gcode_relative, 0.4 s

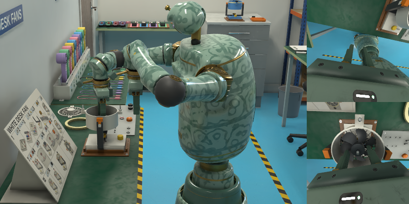R 480 -38 144, 0 1 -100, 9 -100 -1, 52. L 367 184 242, -1 -1 -100, -18 -98 1, 26. Base. Camera 577 1683 807, -17 -93 -33, -98 17 1

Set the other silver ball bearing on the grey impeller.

T1 G91 G1 X-9.5 Y-24.2 Z56.6
